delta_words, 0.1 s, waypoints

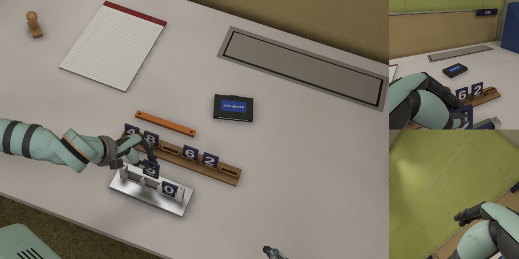R 164 815 237, -82 -16 55, 57 -28 77, 81, tips 13 -10 103, 18 89 104, 3 90 105. L -12 1024 552, 61 75 -24, -36 0 -93, 2, tips 13 -31 104, 17 -45 106, 4 -45 106. Camera 1168, 7 84 53, 100 -8 0

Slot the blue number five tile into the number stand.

R right 0 tipaway 0 L right 1 down 3 tipaway 1 close 2t501490497i500506498m500504498
